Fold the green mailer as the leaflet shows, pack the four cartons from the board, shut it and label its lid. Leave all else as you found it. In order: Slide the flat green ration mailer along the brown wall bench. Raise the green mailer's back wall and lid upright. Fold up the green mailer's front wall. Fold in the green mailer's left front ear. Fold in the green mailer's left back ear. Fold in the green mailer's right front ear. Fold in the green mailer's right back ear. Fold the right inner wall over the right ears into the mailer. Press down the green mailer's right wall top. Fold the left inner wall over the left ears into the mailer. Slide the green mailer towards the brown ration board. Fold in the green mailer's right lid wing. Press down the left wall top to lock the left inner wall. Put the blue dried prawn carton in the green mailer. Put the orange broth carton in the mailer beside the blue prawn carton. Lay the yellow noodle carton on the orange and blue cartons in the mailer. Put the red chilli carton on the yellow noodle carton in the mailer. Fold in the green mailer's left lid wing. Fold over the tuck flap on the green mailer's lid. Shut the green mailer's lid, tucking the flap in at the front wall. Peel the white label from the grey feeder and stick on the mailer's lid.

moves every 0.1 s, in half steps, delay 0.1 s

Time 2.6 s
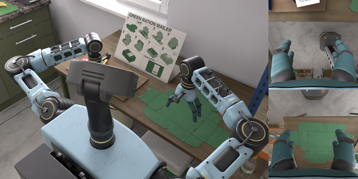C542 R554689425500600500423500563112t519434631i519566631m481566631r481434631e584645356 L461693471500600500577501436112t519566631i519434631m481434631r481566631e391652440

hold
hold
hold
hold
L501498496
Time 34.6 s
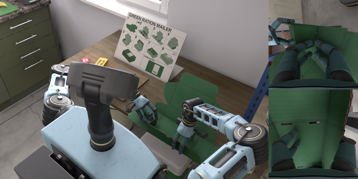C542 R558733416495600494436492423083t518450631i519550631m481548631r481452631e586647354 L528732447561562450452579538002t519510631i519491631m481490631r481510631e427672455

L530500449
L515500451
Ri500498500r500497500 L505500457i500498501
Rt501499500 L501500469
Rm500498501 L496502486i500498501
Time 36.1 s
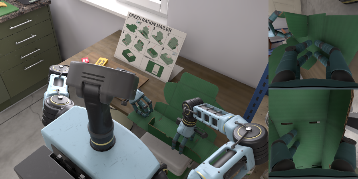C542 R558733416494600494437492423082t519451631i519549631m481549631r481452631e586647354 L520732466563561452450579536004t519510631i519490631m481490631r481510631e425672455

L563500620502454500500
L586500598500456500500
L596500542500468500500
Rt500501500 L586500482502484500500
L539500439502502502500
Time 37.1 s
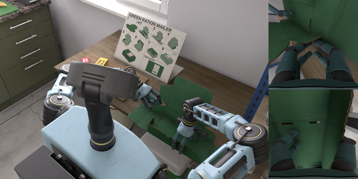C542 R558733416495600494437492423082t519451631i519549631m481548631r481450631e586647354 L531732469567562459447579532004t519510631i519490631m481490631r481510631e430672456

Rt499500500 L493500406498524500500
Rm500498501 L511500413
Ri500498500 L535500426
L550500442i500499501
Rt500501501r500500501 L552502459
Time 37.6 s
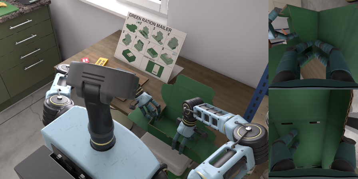C542 R558733416495600494437492423083t518451631i519549631m481549631r481450631e586647354 L532732452562561451452579538003t519510631i519491631m481492630r481510631e431672456

Ri500497500 L543502475i500499500m500498501
Rm500496500r500501500 L529500491
L512500502m500498502
L488500526m500498502
L465500550m500498501
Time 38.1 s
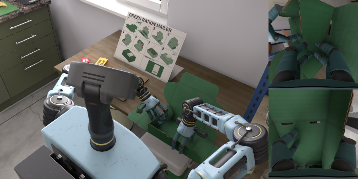C542 R558733416495600494437492423081t519451631i519548631m481548631r481451631e586647354 L538732448561561450452579538004t519510631i519490631m481491631r481510631e435672456

L448500569i500501500
Ri500499500 L445494573505500505500t500495500i500505500m500506500r500494500
L456464554522502527500m500506499
Ri500500501m500498501 L470428527543502552500t500495500i500505500m500506499
Rr500501501 L487406506558502570500t500497499i500505498m500506497r500494498
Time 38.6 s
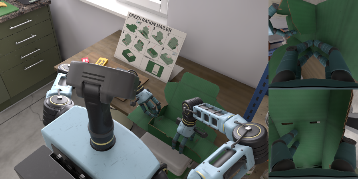C542 R558733416495600494437492423081t519451631i519548631m481548631r481451631e586647354 L528729460556568454447573543000t519507631i519493631m481493632r481507632e431666457

L501404496567498579500t500496498i500508497m500509497r500492497
L530430483572498582500i500507497m500508497r500493497
L552458472569498578500
Rt500501500r500502500 L551480474551498557500
Ri500498500 L534490485532498533500i500506498m500507497r500494497
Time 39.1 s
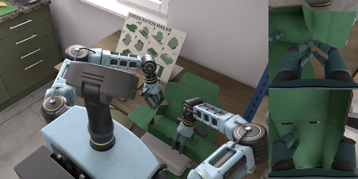C542 R558733416495600494437492423082t519451631i519549631m481549631r481451631e586647354 L531716458509599491423513562000t519506631i519494631m481494632r481506632e454646456

Li500505498m500506497
Lt500497499
hold
Lr500495497
L500506498
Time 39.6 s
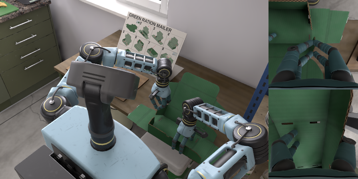C542 R558733416495600494437492423081t519452631i519548631m481549631r481451631e586647354 L533715457499600500422500562000t519506631i519494631m481494631r481506632e459645455

Ri500499500m500497500 L499518496500500498500
Rt500500501 L497524494m500505497
Rr500502501 L497520492
Rm500498500 L492514485t500498499r500495498
L483514472i500504497m500505498
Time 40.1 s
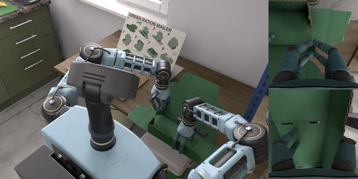C542 R558733416495600494437492423081t519451631i519548631m481548631r481451631e586647354 L533717456500600500422500562000t519506631i519494631m481494631r481506631e458646455

L478520463m500505498
L475528459r500496498
L480530465i500504498
L488530478
R497504494 L496524490t500498499m500504498r500497499
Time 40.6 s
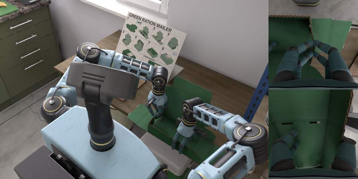C542 R558733416495600494437492423081t519451631i519548631m481548631r481451631e586647354 L528721449501600501422500562000t519506631i519493631m481493631r481506630e455646456

R492484485 Lt500496498i500507497m500508496r500493497e502502500
R486452474500502500500i500500499m500499500r500503500 L500514498r500494498
R484412464509506494500t500501500i500501500m500501500r500501500 Lt500495498m500508496r500494498
R486404452514520496500t500503499i500495500m500495500r500504499 Lm500509497
R495424442513542508500i500494500e531452412 Li500507498r500493499
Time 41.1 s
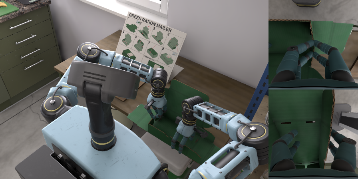C542 R556725412496600497435495424080t518452632i519548631m481547631r481453632e588640348 L528722449501600500422500562000t518505630i519496629m481494630r481504629e455646456

R504452435512562522500t500504499r500504499 Lm500508497r500494499
R509472432509574533500t500505500i500495500m500495500r500505500 Lm500509496r500493498
R511480429508578539500t500506500i500495500m500495500r500506500
R511484429509580541500t500506500i500495500m500495500r500506500
R510488434506578540500t500505500i500495500m500495500r500505500
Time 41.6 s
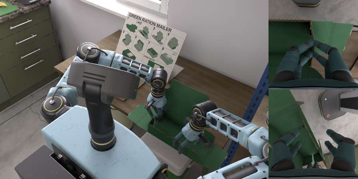C542 R557715399481598510410487459066t518459631i519540631m481540631r481460631e596639324 L528722448501600500422500562000t518505630i519496630m481494631r481504630e455646456

R509494440504572540500t500505500i500495500m500495500r500505500
R508500450504564538500t500505500i500495500m500495500r500505500
R510510462502554536500t500505500i500495500m500495500r500505500
R510518474501544532500t500505500i500495500m500495500r500505500
R512524484501534530500t500505500i500495500m500495500r500505500
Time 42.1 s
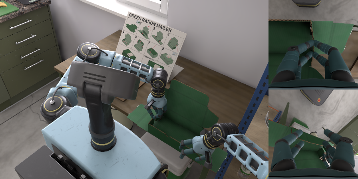C542 R559715388464589527408462502052t518466631i519534631m481534631r481467631e597647301 L529722448501600500422500562000t518505630i519496630m481494631r481503629e455646456

R513530490499528531500t500505500i500495500m500495500r500505500
R513532494499524531500t500505500i500495500m500495500r500505500
R512534496501524530500t500505500i500495500m500495500r500505500
R512534496500524528500t500505500i500495500m500495500r500505500
R512534496500524528500t500505500i500495500m500495500r500505500
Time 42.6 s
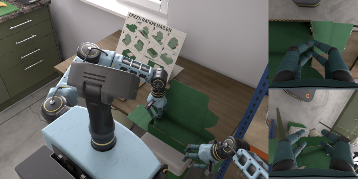C542 R561721387451580535420443520038t518474631i519527631m481527631r481473631e596653296 L529722448501600500422500562000t518505630i519496630m481493631r481503629e455646456

R512534496498524529500t500505500i500495500m500495500r500505500
R511534494498524529500t500505500i500495500m500495500r500505500
R511534494500524528500t500505500i500495500m500495500r500505500
R511534494500524528500t500505500i500495500m500495500r500505500
R512534496500524528500t500505500i500495500m500495500r500505500
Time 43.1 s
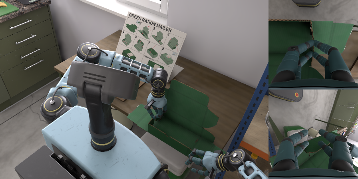C542 R563728386442569543438428532023t518481631i519520631m481520631r481480631e595657293 L529722448501600500422500562000t518505630i519496630m481493631r481503629e455646456

R510528496500520524500t500505500i500495500m500495500r500505500
Rt500505500i500495500m500495500r500505500
Rt500505500i500495500m500495500r500505500
R500502500t500504500i500495500m500495500r500505500
Rt500501500i500499500m500499500r500501500
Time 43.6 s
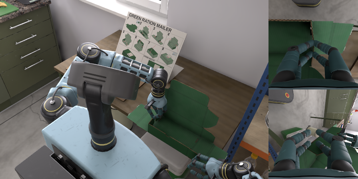C542 R565732385439562549452421538009t518489631i519514631m481513631r481487631e595659292 L529722448501600500422500562000t518505630i519496630m481493631r481503629e455646456

Rt500504498i500493497m500493497r500507497
Rt501500500i500499500m500499500r500501500
Rt500504499i500494498m500494498r500506498
R498500502t500506498i500491496m500490496r500509496
R497500505t500509496i500487494m500487494r500512494
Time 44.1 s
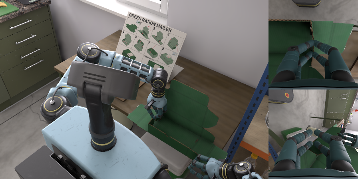C542 R565732385439562549452421538000t519492630i519508630m481508630r481492630e595659292 L529722448501600500422500562000t518505630i519496630m481493631r481503629e455646456

Rt500497501i500503502m500503502r500497502
Rm500504502
hold
Ri500502501
hold
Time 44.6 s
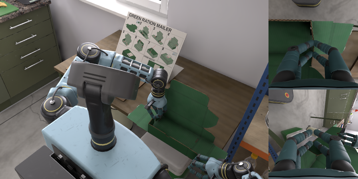C542 R565732386439562549452421538003t519490631i519509631m481509631r481491631e595659293 L529722448501600500422500562000t518505630i519496630m481493631r481503629e455646456

R503498504
R517498520
R534498539500500502500e515494544
R542500562e519496568
R542500576e518500578
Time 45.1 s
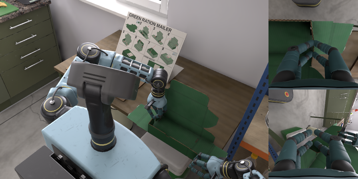C542 R568732389438561549452421538003t519490631i519510631m481510631r481490631e596659298 L529722448501600500422500562000t518505630i519496630m481493631r481503629e455646456

R534500588
R523500594
R504500592
R487498587500502498500
R465498572
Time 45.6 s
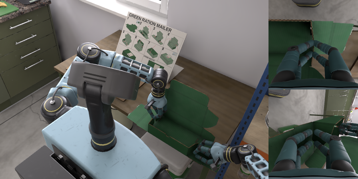C542 R573732407438561549452421538003t519490631i519510631m481509631r481490631e598660316 L529722448501600500422500562000t518505630i519496630m481493631r481503629e455646456

R448500557
R441500538
R442500519i500502501
R448500506
R455500497i500503501
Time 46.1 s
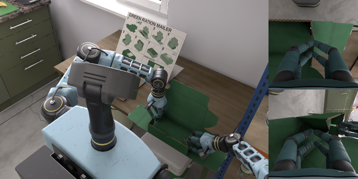C542 R563732416439562549452421539002t519490631i519508630m481509631r481490631e598660323 L529722448501600500422500562000t518505630i519496630m481493631r481503629e455646456

R469500495i500503501
R487500494
R519500479
R546500458i500502501
R564500443
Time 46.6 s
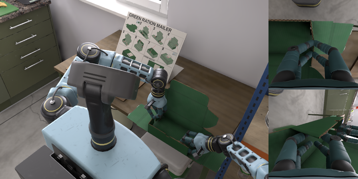C542 R560732414439562549452421539005t519490631i519511631m481509631r481490631e598659319 L528722448501600500422500562000t518505630i519496630m481493631r481503629e455646456

R576500440
R595500459i500499500
R613500482498502500500
R624500503500506500500i500498499
R628500516500512500500
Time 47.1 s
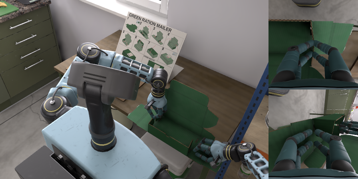C542 R579732406439561550453421539005t519490631i519511632m481509631r481490631e598661314 L529722448501600500422500562000t518505630i519496630m481493631r481503629e455646456

R623500535500528500500
R614500553500544500500
R593500574500548500500
R567500589500540498500
R512498589500526498500
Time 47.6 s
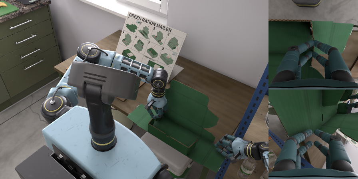C542 R602732415451561562463421548004t519490631i519510631m481509631r481490631e598664322 L529722448501600500422500562000t518505630i519496630m481493631r481502629e455646456

R459500575
R431500527500496498500e502488510
R423500476500480500500e505486479
R427498447500468500500e505486469
R426498441500460500500
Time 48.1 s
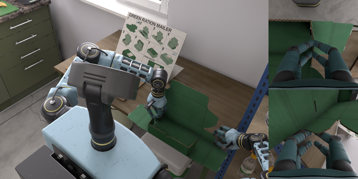C542 R594732422452562562463421549004t519490631i519510631m481509631r481490631e598662323 L528722448501600500422500562000t518505630i519496630m481493631r481502629e455646456

R421500450500460500500
R415500461500466500500
R410500480500476502500i500501501
R411498498
R420500521i500502501
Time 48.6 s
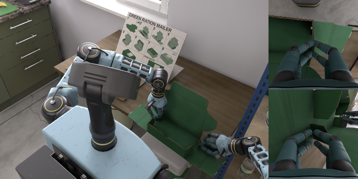C542 R578732413439561550453421539002t519490631i519508631m481509631r481490631e598661320 L529722448501600500422500562000t518505630i519496630m481493632r481503629e455646456

R433500539
R451500550m500504502
R468500554m500504502
R484498551m500504502
R493498544m500504501
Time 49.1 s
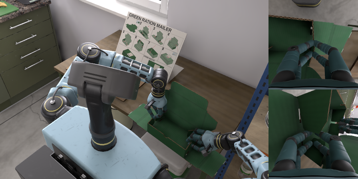C542 R567732421438561549452421538004t519490631i519510631m481509631r481490631e597661328 L529722448501600500422500562000t518505630i519496630m481493631r481503629e455646456

R499500531
R504500514
R524500488
R549500464
R571500446
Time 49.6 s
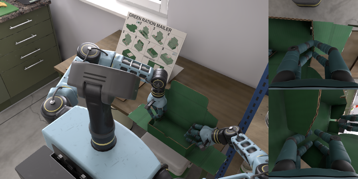C542 R568732424438561549453421538004t519490631i519510631m481512632r481490631e597662329 L528722449501600500422500562000t518505630i519496630m481493631r481502629e455646456

R577500433500504498500
R564498407498512498500m500498500
R544496380498524498500
R528494358498532498500m500498500
R519494349498536498500m500498499
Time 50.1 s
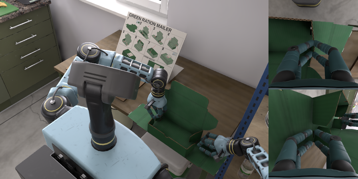C542 R581731407443562554455422543004t519490631i519510631m481511632r481490631e598660308 L529722448501600500422500562000t518505630i519496630m481493631r481503629e455646456

R515494348498538500500
R513496350498538500500
R514500356496536501500
R514512370496532499500
R514548409498524498500
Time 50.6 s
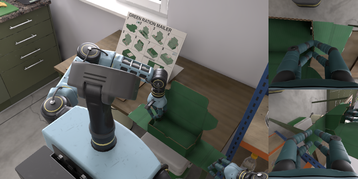C542 R586731377460563566467423554004t519490631i519510631m481510631r481490631e585659274 L529722448501600500422500562000t518505630i519496630m481493631r481503629e455646456

R511586452498514500500t500494500i500506500m500507500r500493500
R510606488t500482500i500518500m500519500r500481500
R507604507t500480500i500520500m500521500r500479500
R504574510498502498500
R501540506
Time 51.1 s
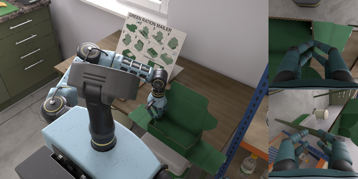C542 R589747369465563569472423557036t519473631i519525632m481526631r481474631e589661280 L529722448500600500422500562000t518505630i519496630m481493631r481503629e455646456

hold
Rt500499500
hold
hold
R485500521500506500500
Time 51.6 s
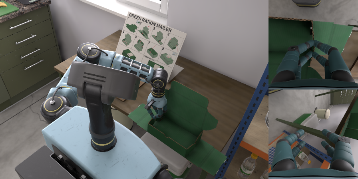C542 R589751370466564569472423558046t519469631i519531631m481531631r481469631e589661281 L529722448501600500422500562000t518505630i519496630m481493631r481503629e455646456

R474496539500510500500
R475480536500510500500
R485460521
R493444509500504498500
R493438507
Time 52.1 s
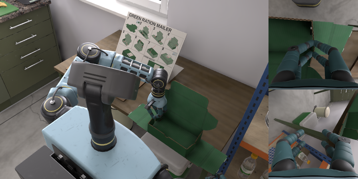C542 R586747374469564570475423559046t519469631i519531631m481531631r481469631e589660280 L529722448500600500422500562000t518505630i519496630m481493631r481503629e455646456

R489436510
R486434512500498500500
R482432517498492498500
R481430519493482497500
R480428525491468495500
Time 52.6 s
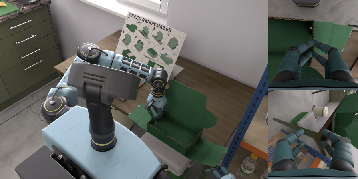C542 R583734377469565569473424559046t519469631i519531631m481531631r481469631e585659274 L529722448500600500422500562000t518505630i519496630m481492632r481503629e455646456

R476430530489456494500m500501501
R473434537487448492500
R472440541486442490500
R470444543484442486500m500501500e546484584 Le502504500
R471450549481444481500
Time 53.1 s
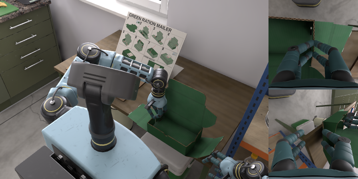C542 R578720382453572551451431553046t519469631i519531631m481531632r481469631e592656285 L529722448500600500422500562000t518505630i519496630m481492632r481504629e455646456

R476456565478458473500
R480462580475476468500m500502500
R476468589472494466500m500502500
R467474588474508466500
R463484585477516469500
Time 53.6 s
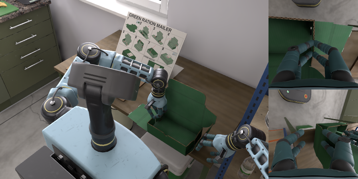C542 R574713396460588527428452550046t519469631i519531631m481531631r481469631e598649308 L529722448500600500422500562000t518505630i519496630m481492632r481503629e455646456

R464496581482518475500
R474508569489516483500
R480520556495514493500m500504500
R482532541502510500500m500505500
R483540531505506503500i500502500m500505500
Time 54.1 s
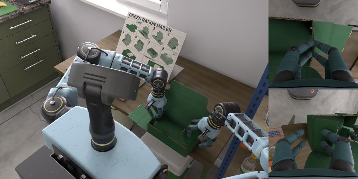C542 R568713410475595521429467562045t519469631i519530631m481530631r481469631e597645326 L529722448500600500422500562000t518505630i519496630m481492632r481503629e455646456

R483544521500502498500m500504501
R486544516495500493500i500503500m500502501
R489532510493500491500i500503500m500499500
Ri500503500
Rm500497500
